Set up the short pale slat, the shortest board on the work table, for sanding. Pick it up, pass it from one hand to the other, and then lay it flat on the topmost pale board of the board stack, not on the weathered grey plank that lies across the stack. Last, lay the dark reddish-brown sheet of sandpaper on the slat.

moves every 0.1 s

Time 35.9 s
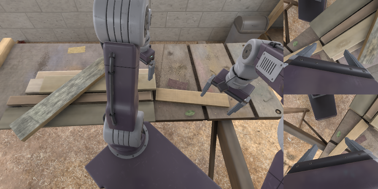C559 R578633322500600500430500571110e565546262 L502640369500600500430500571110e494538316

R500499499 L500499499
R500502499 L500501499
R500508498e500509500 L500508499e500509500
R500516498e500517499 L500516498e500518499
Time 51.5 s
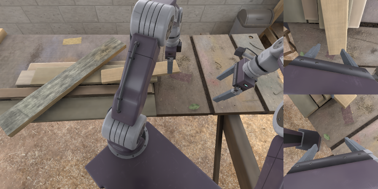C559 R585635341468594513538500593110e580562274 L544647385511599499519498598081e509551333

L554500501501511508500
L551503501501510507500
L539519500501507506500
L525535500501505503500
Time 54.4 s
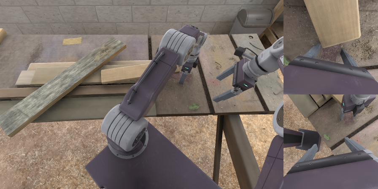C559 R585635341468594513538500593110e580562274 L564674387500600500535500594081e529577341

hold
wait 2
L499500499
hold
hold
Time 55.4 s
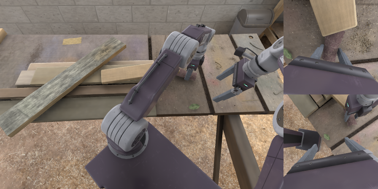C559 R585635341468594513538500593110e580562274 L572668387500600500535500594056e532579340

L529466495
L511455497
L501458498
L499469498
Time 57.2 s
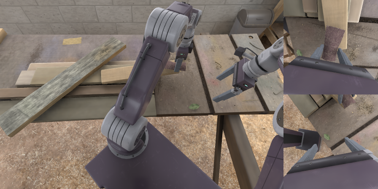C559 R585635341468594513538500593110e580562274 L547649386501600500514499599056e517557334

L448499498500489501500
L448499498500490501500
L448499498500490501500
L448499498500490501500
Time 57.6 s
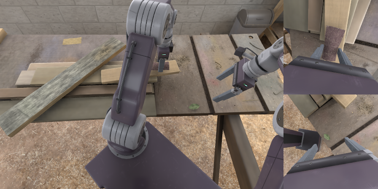C559 R585635341468594513538500593110e580562274 L525649386501600501499499600056e506550333

L448499498500489501500
L452500498500490501500
L467507499500493501500
L483515499
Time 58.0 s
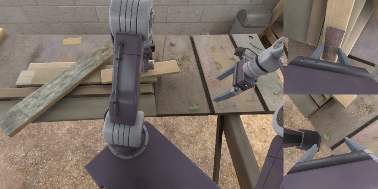C559 R585635341468594513538500593110e580562274 L506650386501600501485499599056e497548332

L494516499499499501500
L498511499
hold
hold
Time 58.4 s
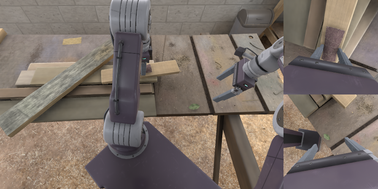C559 R585635340468594513538500593110e580562274 L504656386500600500484500599056e496550335

hold
hold
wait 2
L501499499
hold
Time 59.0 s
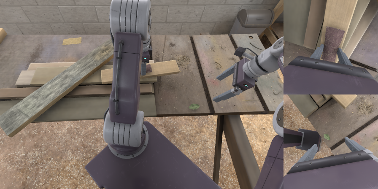C559 R585635341468594513538500593110e580562274 L504656386500600500484500599056e497550335

hold
hold
L500499499501500500523
hold
hold
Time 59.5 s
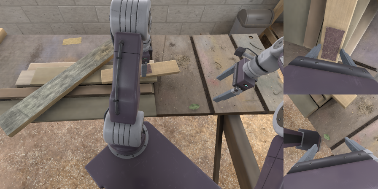C559 R585635341468594513538500593110e580562274 L504656386500600500484500599075e497550334

hold
L500495499500500500531
L500488499
L500478498
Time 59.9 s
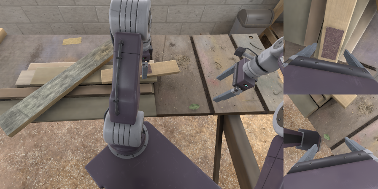C559 R585635341468594513538500593110e580562274 L504654386500600500484500599110e497549333

L500467498
L500460498
L500459499
L500465499
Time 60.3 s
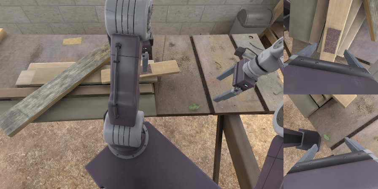C559 R585635341468594513538500593110e580562274 L504638386500600501484499599110e496544328

L500475499
L500485499
L500492499
L500496499
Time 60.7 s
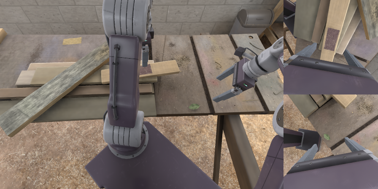C559 R585635341468594513538500593110e580562274 L504631386500600500484500599110e495543326

hold
hold
hold
hold
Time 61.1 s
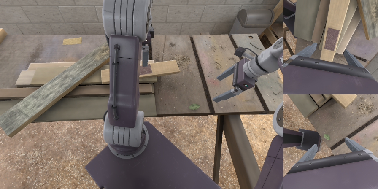C559 R585635341468594513538500593110e580562274 L504631386500600500484500599110e495543326

hold
hold
hold
hold
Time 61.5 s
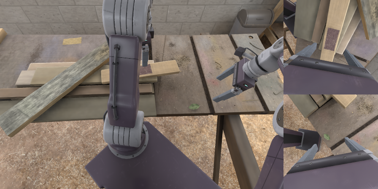C559 R585635341468594513538500593110e580562274 L504631386500600500484500599110e495543326

done
